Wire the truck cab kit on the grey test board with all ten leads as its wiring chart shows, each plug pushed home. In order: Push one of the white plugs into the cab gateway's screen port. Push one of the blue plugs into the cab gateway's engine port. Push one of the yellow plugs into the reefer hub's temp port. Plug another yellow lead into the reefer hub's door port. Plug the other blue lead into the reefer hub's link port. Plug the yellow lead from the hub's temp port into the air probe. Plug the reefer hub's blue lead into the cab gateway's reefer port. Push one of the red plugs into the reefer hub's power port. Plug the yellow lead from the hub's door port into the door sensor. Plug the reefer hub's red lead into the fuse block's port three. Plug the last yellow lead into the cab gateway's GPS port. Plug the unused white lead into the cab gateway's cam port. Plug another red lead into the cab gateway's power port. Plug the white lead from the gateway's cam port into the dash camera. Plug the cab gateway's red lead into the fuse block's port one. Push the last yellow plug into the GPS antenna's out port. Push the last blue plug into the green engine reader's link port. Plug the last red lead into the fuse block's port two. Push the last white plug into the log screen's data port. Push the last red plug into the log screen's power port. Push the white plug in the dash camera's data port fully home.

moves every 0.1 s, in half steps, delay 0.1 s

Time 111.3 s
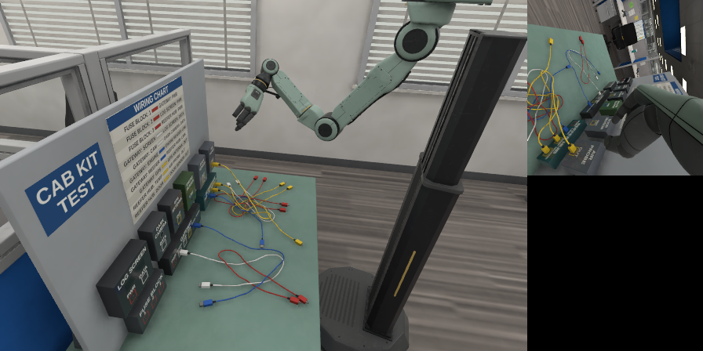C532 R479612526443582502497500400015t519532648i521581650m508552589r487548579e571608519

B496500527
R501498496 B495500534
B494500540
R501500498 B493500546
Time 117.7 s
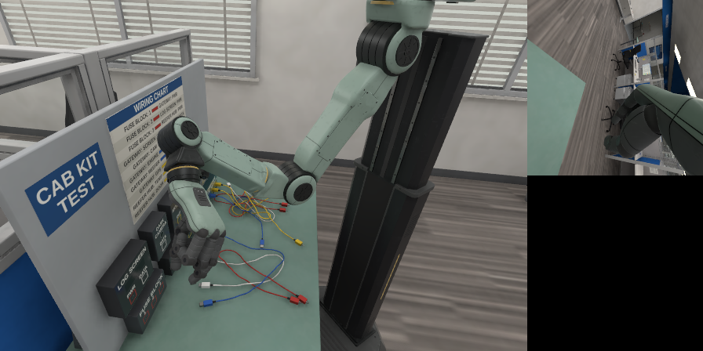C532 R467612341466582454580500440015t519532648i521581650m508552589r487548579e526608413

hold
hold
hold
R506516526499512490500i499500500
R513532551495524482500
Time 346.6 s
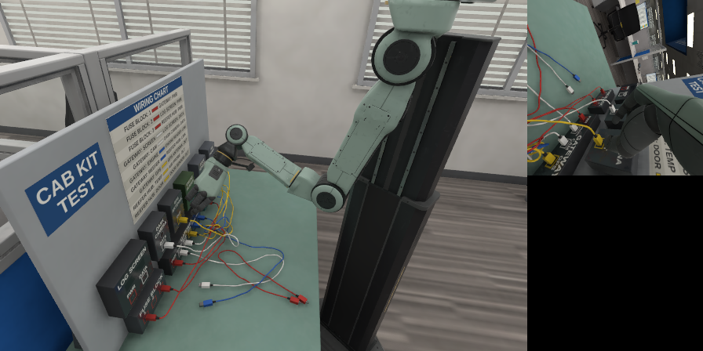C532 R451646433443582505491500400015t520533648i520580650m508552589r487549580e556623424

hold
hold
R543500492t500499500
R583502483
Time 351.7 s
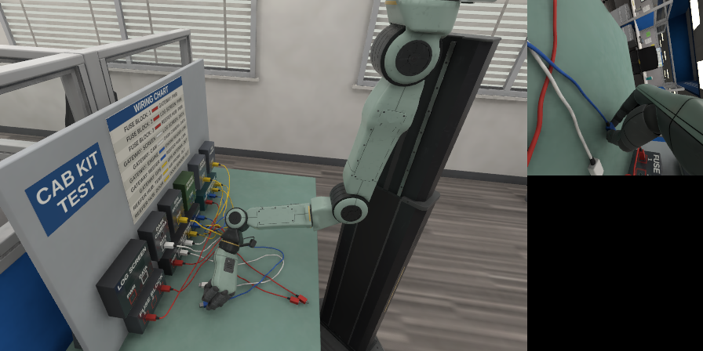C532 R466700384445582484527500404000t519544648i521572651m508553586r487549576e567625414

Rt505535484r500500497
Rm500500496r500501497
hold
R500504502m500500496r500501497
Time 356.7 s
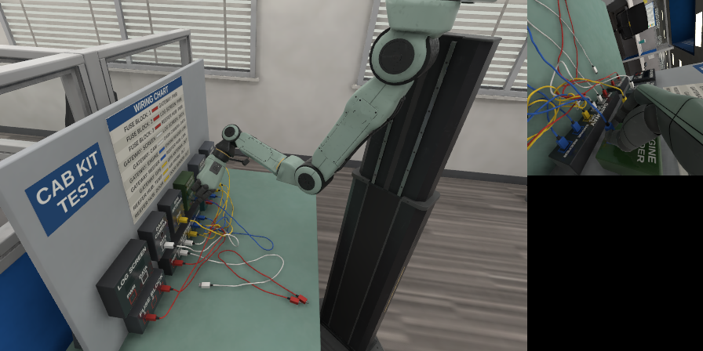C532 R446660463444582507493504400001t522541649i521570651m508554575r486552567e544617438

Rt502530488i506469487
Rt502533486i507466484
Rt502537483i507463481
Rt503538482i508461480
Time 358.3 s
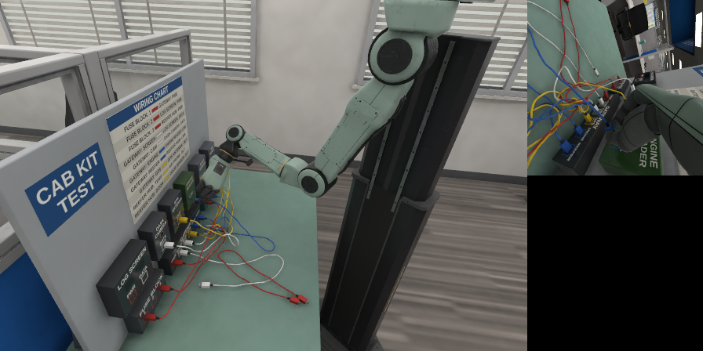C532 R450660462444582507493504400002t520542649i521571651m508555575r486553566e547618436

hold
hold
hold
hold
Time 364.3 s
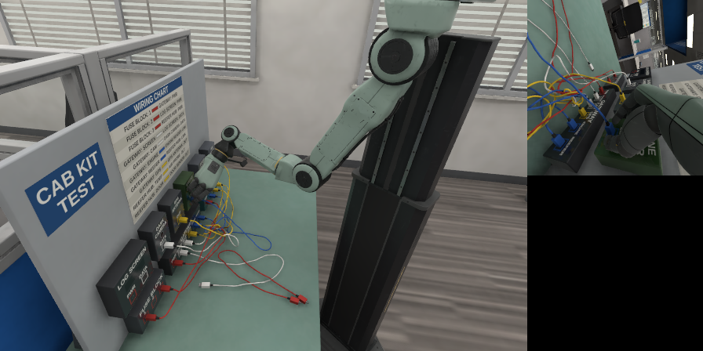C532 R443660464441581504492499400015t520532649i520580650m508553585r487550577e543616440

R532456496
R541452493m500500502
R541458493
R534468496m500499501
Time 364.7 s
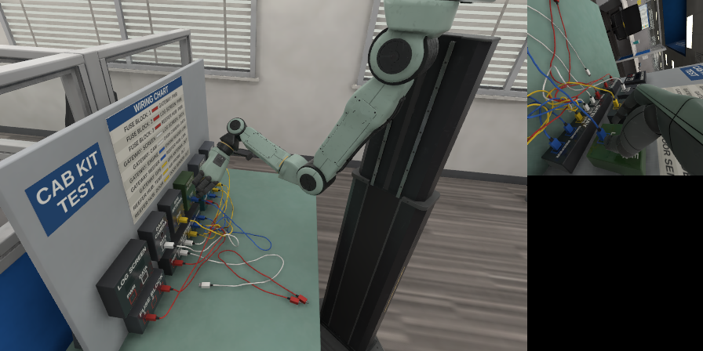C532 R450651463441581505492500400015t520532649i520580650m508553588r487548580e547618438

R518484498
R504496499500500500500
R500500500
hold
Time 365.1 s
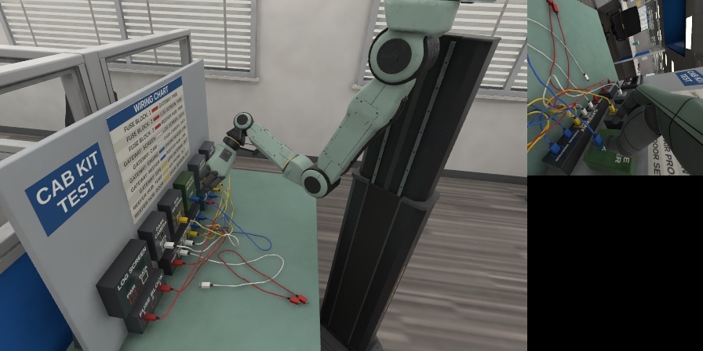C532 R455647462441580505492500400015t520532649i520580650m508552589r487548580e550619436

hold
R542494495t500499500i500501500
R583490487
R596492478498502498500
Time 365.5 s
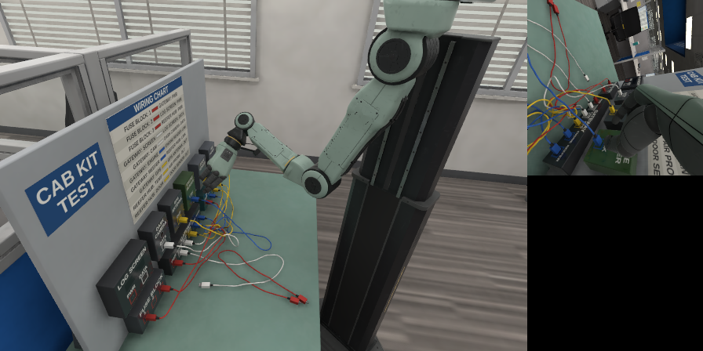C532 R458646462441581505492500400015t520532649i520580650m508552589r487548580e552620435

R590500466497506492500
R568516451494512483500
R547530438489516475500
R536534435487516473500
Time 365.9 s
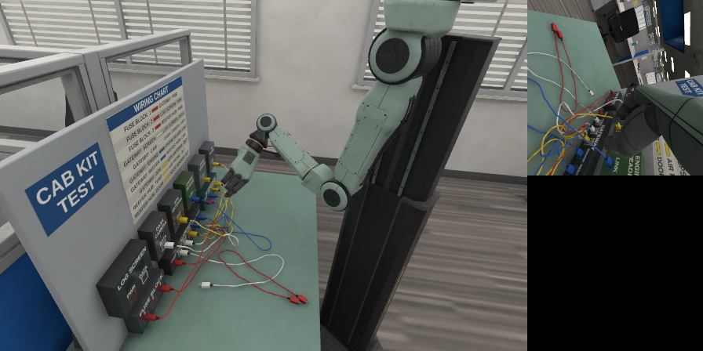C532 R476646456444583505488498401016t520531649i521581650m508552589r487548580e565624425

R538532435486516471500
R540528436488516471500
R541528438488514471500
R539528439486514471500
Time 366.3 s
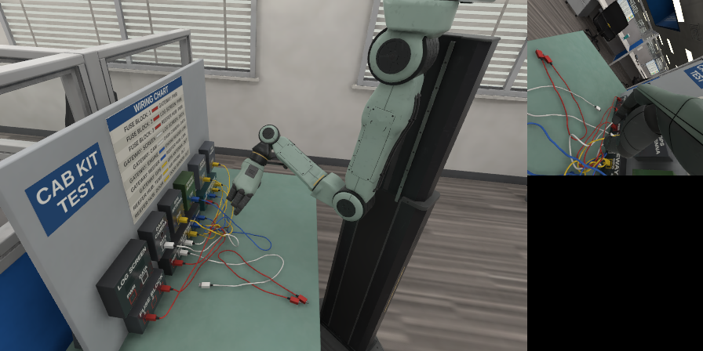C532 R487654440466594503472493404016t520531649i521581650m508552589r487548580e573625416

R539530439486514471500
R539528443486512471500
R539526443486512471500
R539526443486512471500
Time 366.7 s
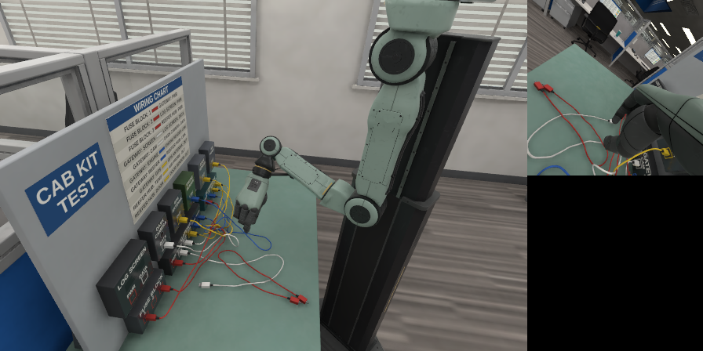C532 R496661426488599496461492408016t520531649i521581650m508552589r487548580e580625411

R539526445486512471500
R540526447486510470500
R538524449486510470500
R538522451488510469500
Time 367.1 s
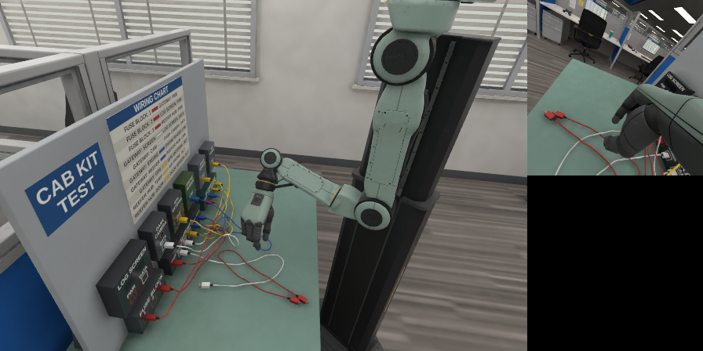C532 R506667413510599487451493413016t520531649i521581650m508552589r487548580e585625408

R538522453488508471500
R535520457487508473500
R530516464489506477500
R525514471492504481500
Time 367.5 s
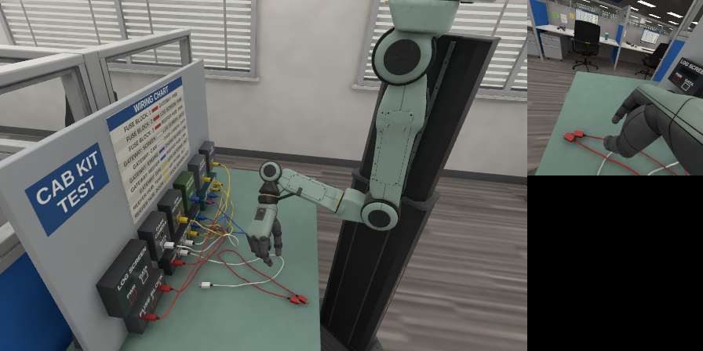C532 R516671402531592476444497417016t520531649i521581650m508552589r487548580e589624408

R519512475492504485500
R510506487495502491500
hold
hold
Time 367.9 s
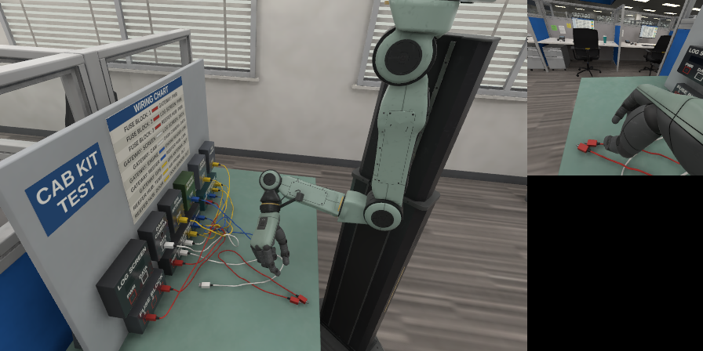C532 R520674397541587471442500419016t520531649i521581650m508552589r487548580e590624408

hold
R500510500e502510500
R500526500e502526500
R500540500e502538500
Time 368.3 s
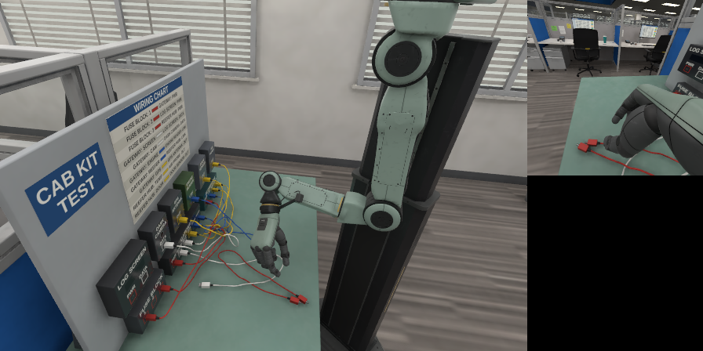C532 R520675397541586471441500419016t520531649i521581650m508552589r487548580e590625408

R500548500e502540500
R500546500e502540500
R500540500e502540500
R500530500e502540500
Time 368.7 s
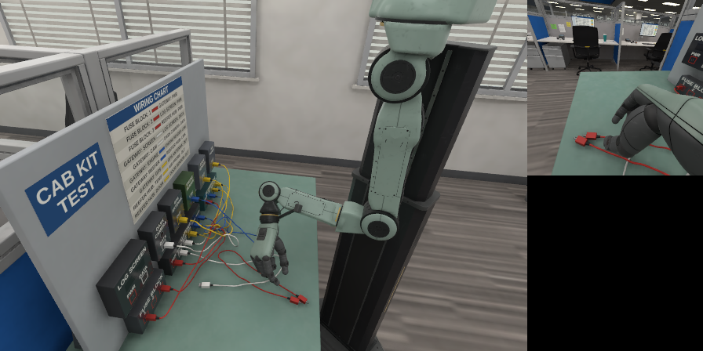C532 R520685397541586471442500419016t520531649i521581650m508552589r487548580e590634408

R500514500e502526500
hold
hold
hold
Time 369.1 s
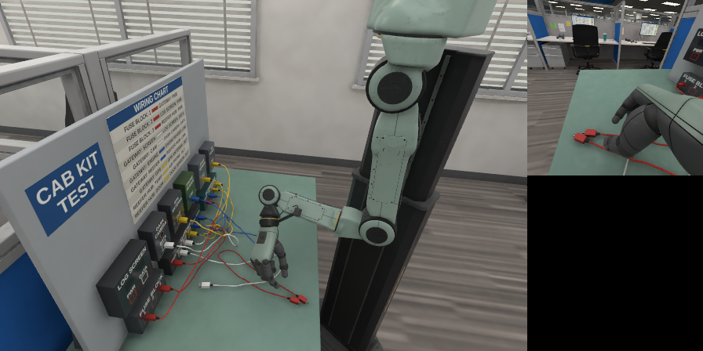C532 R520688397541587471441500419016t520531649i521581650m508552589r487548580e590639408

hold
R509510505507504489500
R518520512514506480500
R520522512515504478500
R517520510514504480500
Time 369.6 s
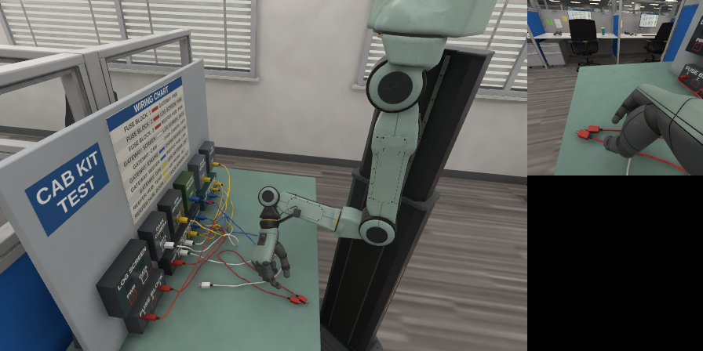C532 R522691398547585474440508421016t520531649i521581650m508552589r487548580e590639408

R513524508510504485500
R509528505507502489500
R504526503
R500522500502500500500
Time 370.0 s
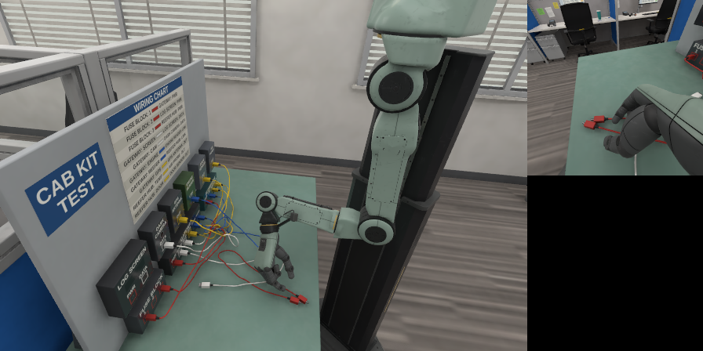C532 R526696400556580479440522423016t520531649i521581650m508552589r487548580e589639409

R497514492
R494506485
R493500479
R491500477
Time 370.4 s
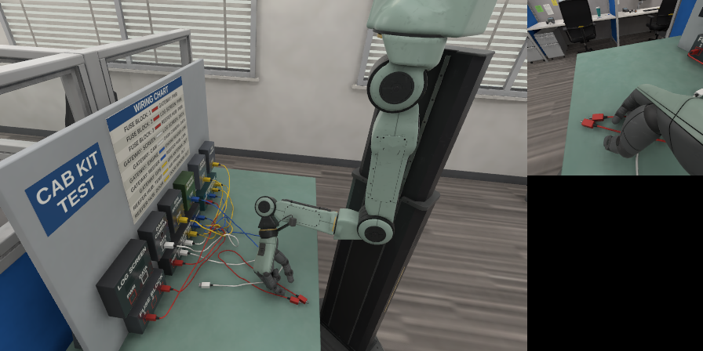C532 R525699399557580479440523423016t520531649i521580650m508552589r487548580e589639409

R491500477
R493498479i499501500
R497486488
R500472502496500502500
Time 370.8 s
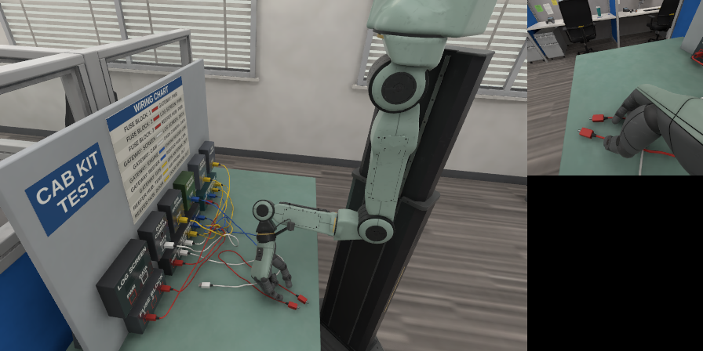C532 R524699394557580480440523423016t520531649i520581650m508552589r487548580e589639410

R505472509491500507500
R509478511485500512500
R512484513483500512500
R509488511483500512500
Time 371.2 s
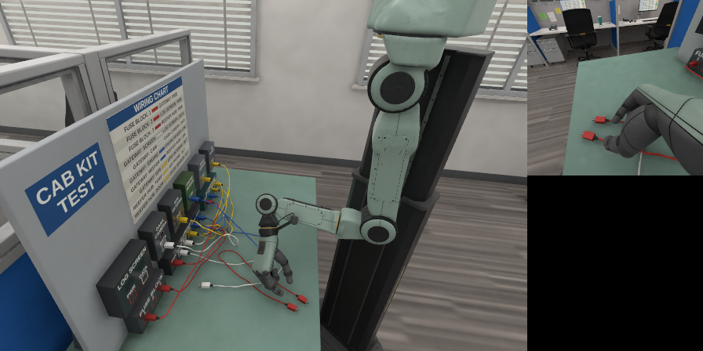C532 R524693395552582475439515422016t520531649i520581650m508552589r487548580e591639408

R507492509485500510500
R507494507489500507500
hold
hold
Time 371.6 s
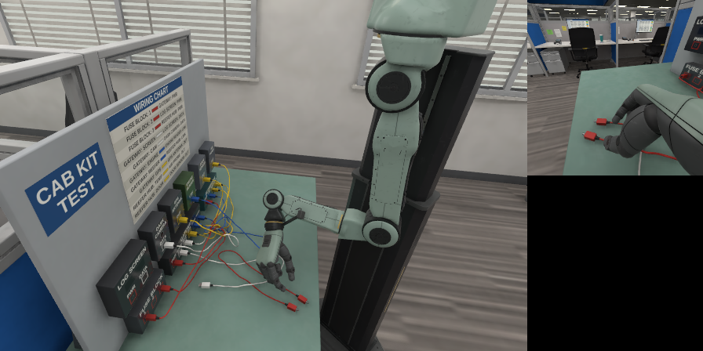C532 R526691396545582465438501422016t520531649i520581650m508552589r487548580e593639405

hold
R500500500500500500500
hold
hold
R526504485t500501500i500498500
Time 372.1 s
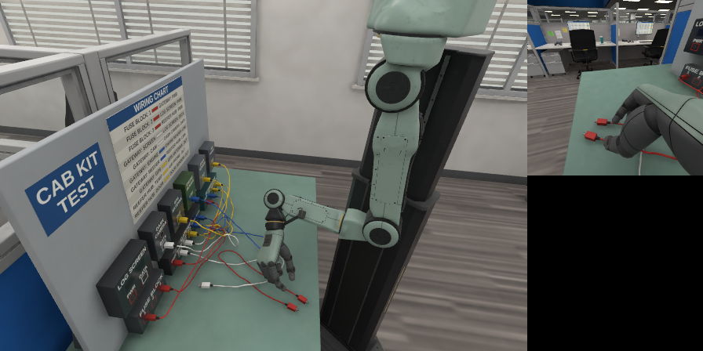C532 R526691396545582465438500422016t520531649i520581650m508552589r487548580e593639405

R553508471t500506499i501494499m500500499r500500499
R557516471t500501500i500498500m499500500r500500501
R543522476t500503499i501496499r500500499
R525530487t500499500i500502500m500500501r500500501
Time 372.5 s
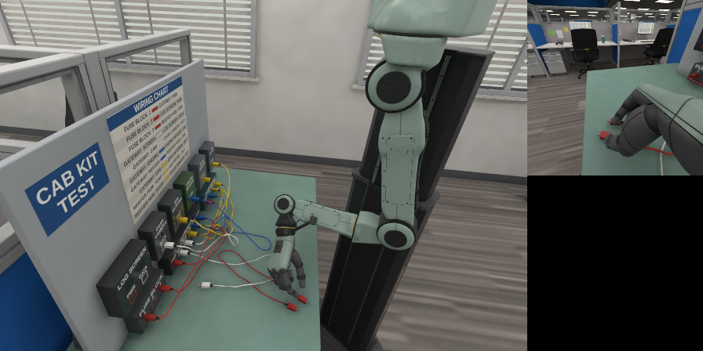C532 R536694391545582465438500422011t520534648i521577650m508552589r487548580e601637401

R507534495
R498528500
R498520500
R502510500
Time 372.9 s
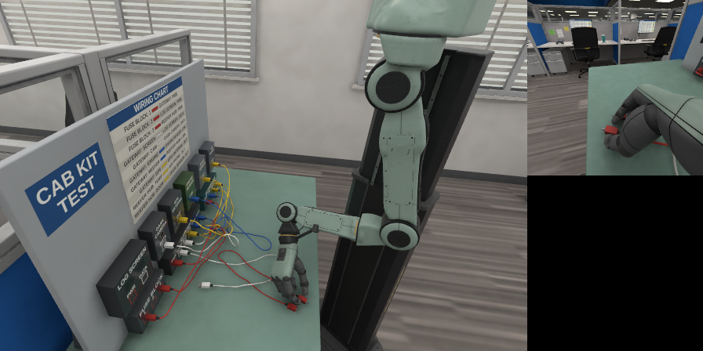C532 R537700390545582465438500422012t520534648i521579650m508552590r487548580e603636401

R502504500
Rt499502500i500498500m500500499r500500499
Rt499507499i500492499m500500497r500500497
Rt500512497i502487497m500499496r500500496
Ri501489497m500500496
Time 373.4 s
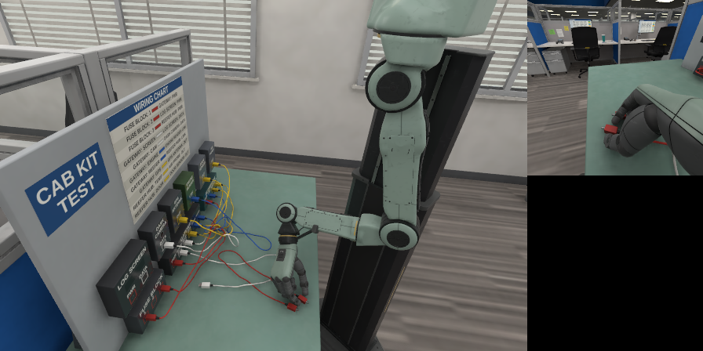C532 R537701390545582465438500422010t521535648i521577650m508552589r487548579e603636401

Rt499509498i501492498m500500496r500500496
Rt500521493i503481493m500500496
Rt502532487i506470486m500500496r500500497
Rt502532486m500500496r500501497
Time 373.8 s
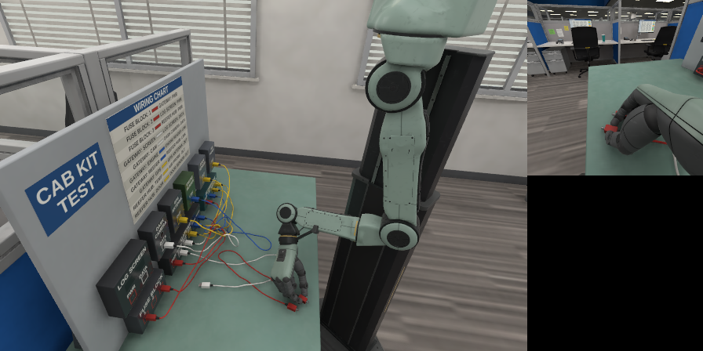C532 R538701390545582465438500422001t522541647i522571649m508552583r487548574e603636401

Rt502533486i506469485m500500496r500501497
Rm500500496r500501497
Rm500501497r500501497
R500498498
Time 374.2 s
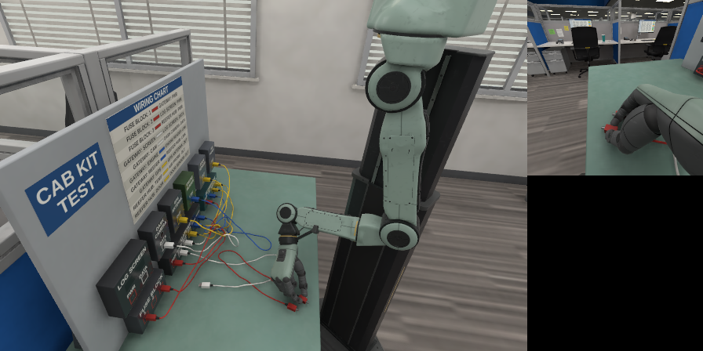C532 R538701390545582465438500422000t522543647i522571649m508552578r487549571e603636401

R494484497
R483466494500502500500t502529487i505471486m500501499r500502498
R464456482500504500500t502522492i504477491m500501498r500501498
R446456471498508500500t501515495i502484494m500501497r500501498
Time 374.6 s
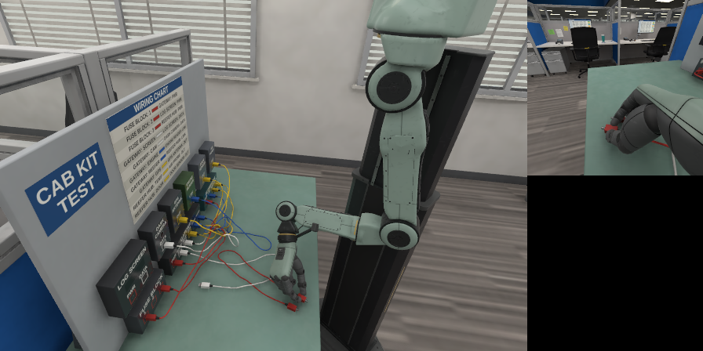C532 R536697389545582465438501422000t521543647i522571649m508554576r487551568e603636402

R430462460498512500500t502514496i501485495m500501499r500501499
R417470452498516500500t502518494i502481493
R417476446498520500500t503523491i504478491m500500501r500500501
R418480440498524500500t504527489i505475489
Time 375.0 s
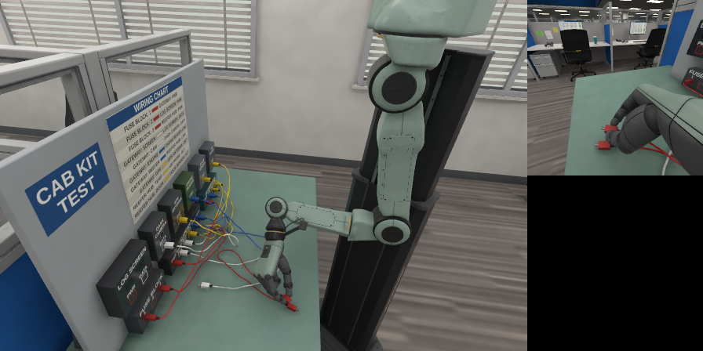C532 R523689382543582462433501426002t520542648i522571649m508555574r486552566e598638408

R420482438498528502500t504530487i505471487
R422484439498530502500t505532486i500468484
R427486447500534502500t504523489i496480490
R434488456500538502500t508523490i502477488
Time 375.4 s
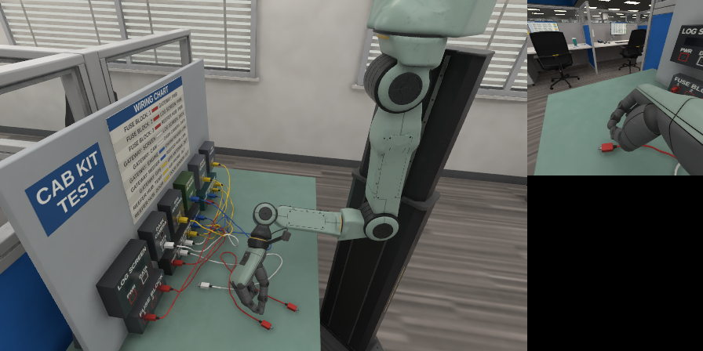C532 R503685367535582454419501441000t515554643i525561646m508555575r487552567e591639413

R446492469498538502500t506489505i497512504m499498515r500496513
R457494479498538502500t506492505i497509504
R475496491498524502500t506496504i498506503r500498510
hold
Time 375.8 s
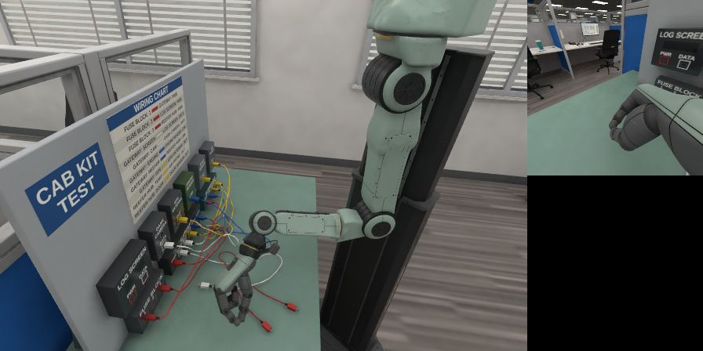C532 R490683359521582447406501465000t517548647i522567649m508552587r487548577e590639415

R500500502500504502500t500504500i500496500
R500500500t500503500
Ri500497500
R500500500t500497500i500498500
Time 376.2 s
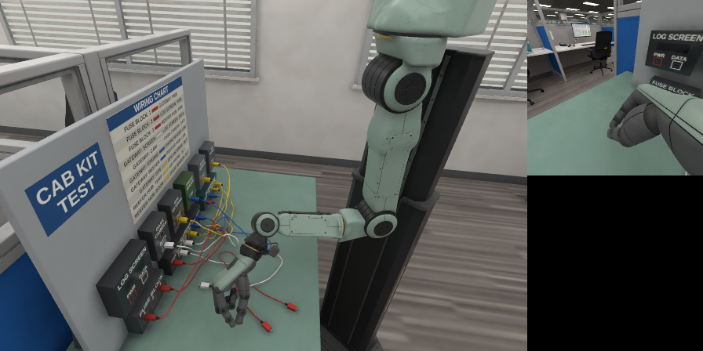C532 R489682359518582446405500469000t519549648i522567650m507553590r487548580e591639416

R507508511500490500500t500493500i499504500
R517516526502476500500t500490500i499508500
R521520536502470500500t500489500i499511500
R523522535500470498500t500489500i498511500
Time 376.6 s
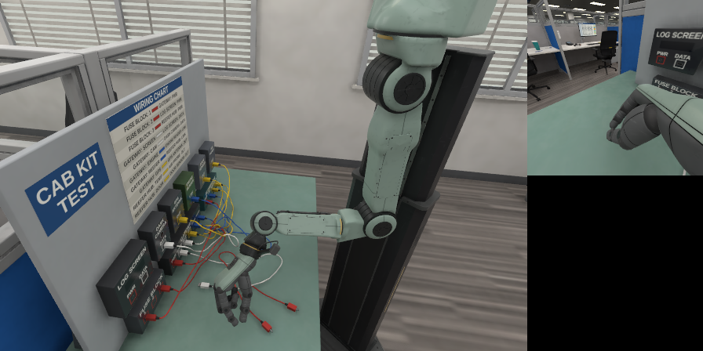C532 R491684361522582448408500461000t519543649i522569650m507553590r487548580e590639415

R523522535500470498500t500492500i499508500
R520520534500470500500
R520518530500472500500
R517516526500476498500
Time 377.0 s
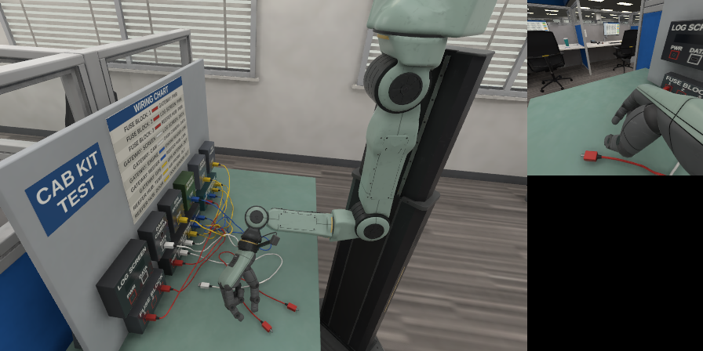C532 R496689370533582454419500441014t519533649i520579650m508553590r487548580e585640413

R513512523500480498500
R510510519500484500500
R507508511500490500500
hold
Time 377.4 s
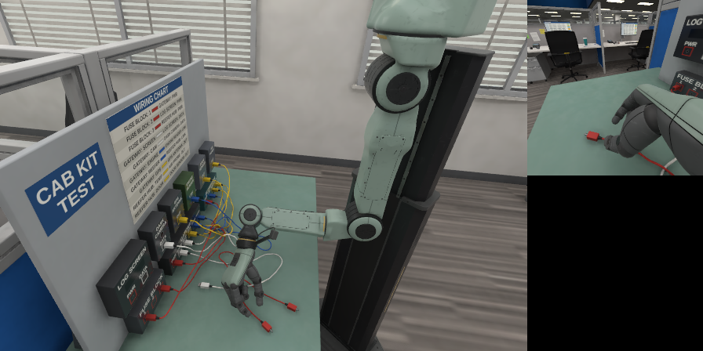C532 R500692375540582459429499429015t519532649i520580650m508553590r487548580e580640413

hold
hold
hold
R522502479
R542504462
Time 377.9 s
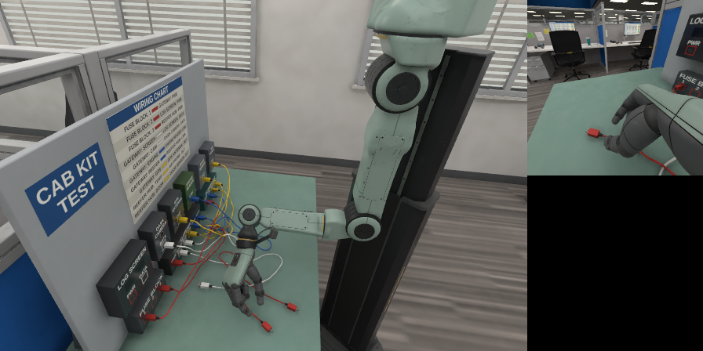C532 R500692375541582460430500428015t519532649i520580650m508553590r487548580e580640413

R544510462
R533518472500500500500
R518528486
R503532496
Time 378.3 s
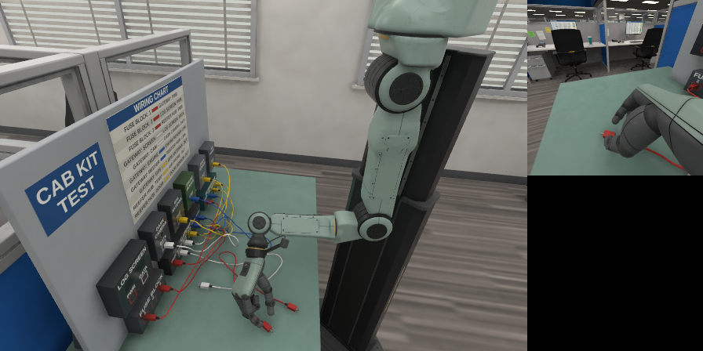C532 R509695368541582460431500428015t519532649i520580650m508553590r487548580e588640413

R498528500
R500518500
R502508500
R502506500
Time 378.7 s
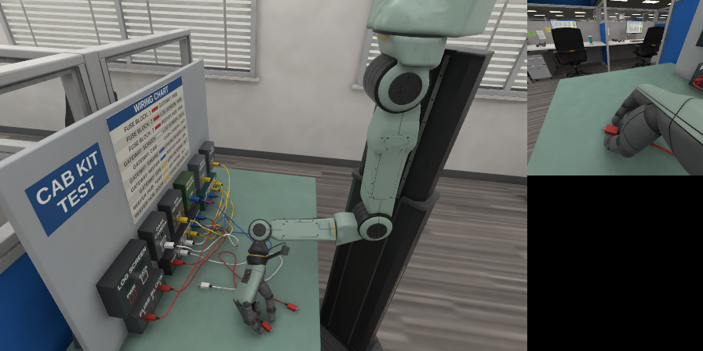C532 R509700367542582460431500428015t520532649i520580650m508553590r487548580e588640413

Rt499499500
hold
hold
Rt499503500i500497500
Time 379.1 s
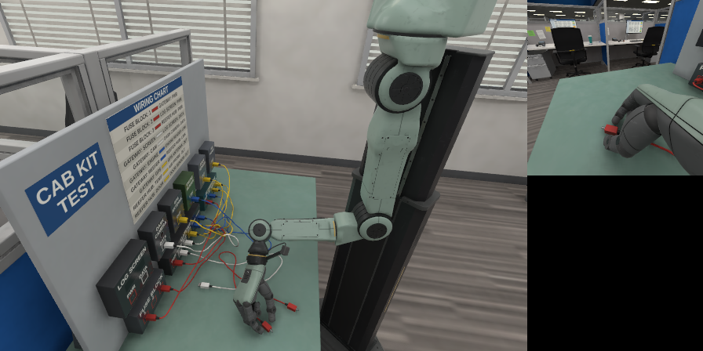C532 R509700367541582460431500428015t521532648i521580650m508553590r487548580e588640413

Rt499504500i500495500
hold
Rt499505500i501494500
Ri501495500
Rt498505500i500495500
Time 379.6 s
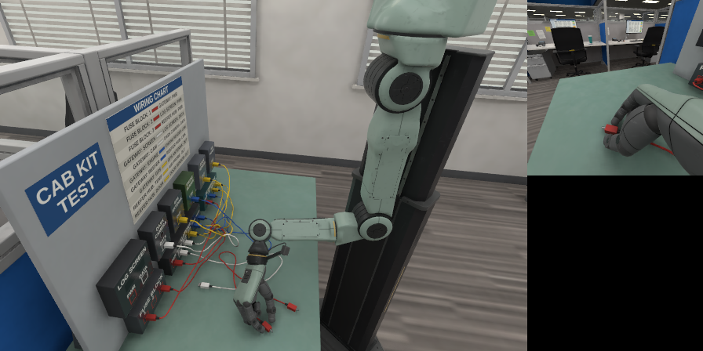C532 R509700368542582460431500428010t521534649i521575650m508553590r487548580e588640413

Rt498506500i500495500
Rt498506500i500495500
Rt498507499i501494500
Rt498510497i501492497m500500499
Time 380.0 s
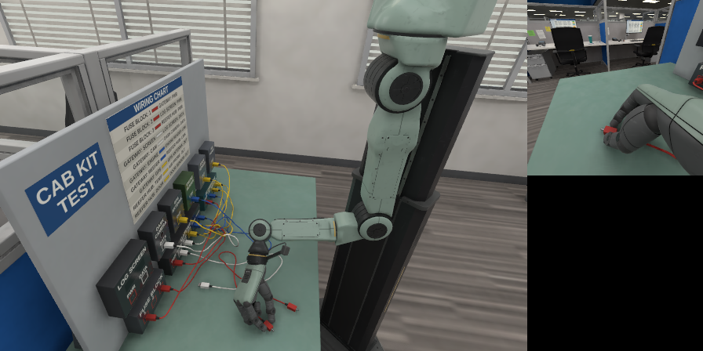C532 R509700368542582460431500428006t522536650i521570651m507553590r487548580e588640413

Rt500524492i504479491m501500496r500500497
Rt502537484i507467483r500500496
Rt502540482i507464481m500500496
Rt502540482m500500496r500500496
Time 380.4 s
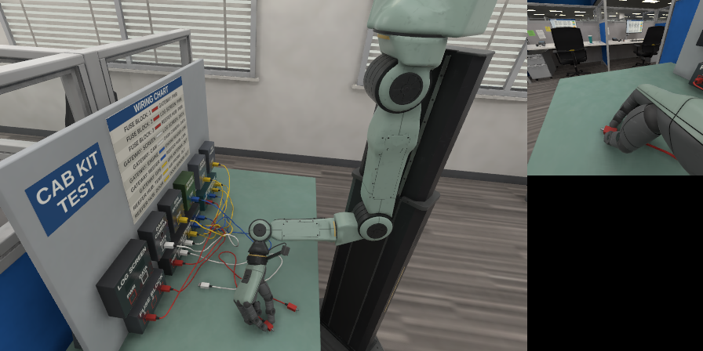C532 R509701367542582460431500428002t522539649i522567650m508553587r487548577e588640413

Rm500500496
Ri507463480m500500496r500500497
Rm500500496r500501497
R496494497
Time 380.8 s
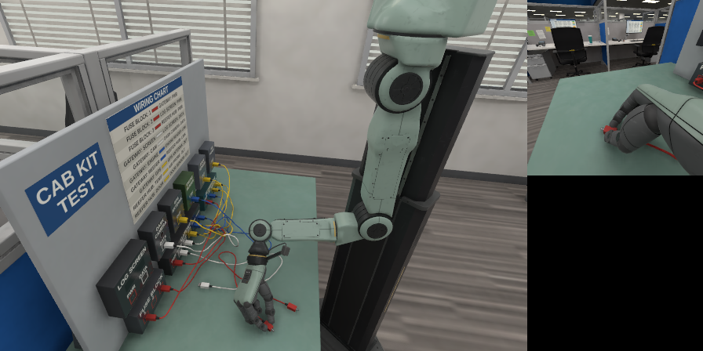C532 R509701367542582460431500428001t522540649i522567650m508553582r487548573e588640413

R489476495500502500500m500500497r500501497
R479460491500508500500t503536484i506466482m500500497r500501497
R468452484500516502500t503529489i505472487m500500497r500501497
R461454479500524500500t503522493i503479492m500500497r500501497
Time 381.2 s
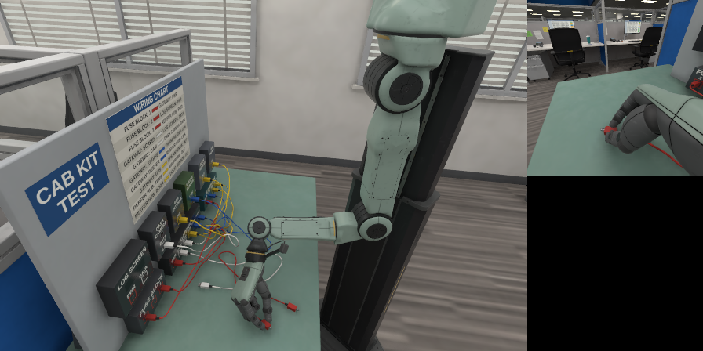C532 R507696366540582459428500430001t520540649i522568650m508553578r487550570e587640413

R457462475498532500500t503519494i503482493m500501498r500501498
R455470476498536500500t503523492i504478491r500502499
R455474478500536500500t504527490i505474488
R460480483500536500500t504530488i505470486
